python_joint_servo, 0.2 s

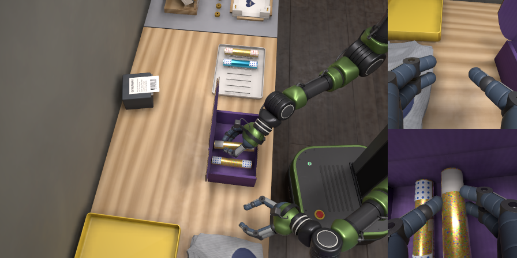R joints -29 8 85 18 -38 105, 620 41 58, 67 -9 -74, -16 -99 -3, 21, tips 0 -19 145, 12 17 146, -12 21 147. L joints 33 2 98 68 -94 29, 585 321 141, 84 -20 -50, -23 -97 0, 40, tips 0 29 146, 12 -28 147, -12 -28 147. Torso joints 665. Base. Camera 717 606 1186, 1 -49 -87, -100 2 -3
right.servo_j([-0.509, 0.137, 1.488, 0.321, -0.671, 1.826])
right.gripper.move(0.021)
right.move_thumb(0.000, -0.019, 0.145)
right.move_index(0.012, 0.017, 0.146)
right.move_middle(-0.012, 0.021, 0.147)
left.servo_j([0.572, 0.031, 1.705, 1.183, -1.635, 0.502])
left.gripper.move(0.040)
left.move_thumb(0.000, 0.029, 0.146)
left.move_index(0.012, -0.028, 0.147)
left.move_middle(-0.012, -0.028, 0.147)
torso.move(0.665)
base.move(0.000, 0.000, 0.000)

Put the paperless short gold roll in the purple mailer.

right.servo_j([-0.504, 0.147, 1.399, 0.369, -0.595, 1.770])
right.gripper.move(0.007)
right.move_thumb(0.000, -0.010, 0.142)
right.move_index(0.012, 0.011, 0.144)
right.move_middle(-0.012, 0.012, 0.144)
left.servo_j([0.572, 0.032, 1.705, 1.184, -1.635, 0.502])
left.move_thumb(0.000, 0.030, 0.146)
